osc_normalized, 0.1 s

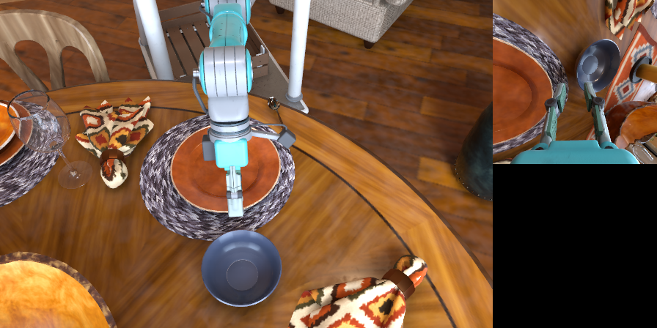R 1064 -262 101, 43 -15 -89, 85 -29 45, 33. Camera 1417 -358 710, -56 19 -81, 36 93 -3

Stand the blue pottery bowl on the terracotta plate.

[0.007, 0.000, -0.006, 0.000, 0.009, -0.001, 0.32]
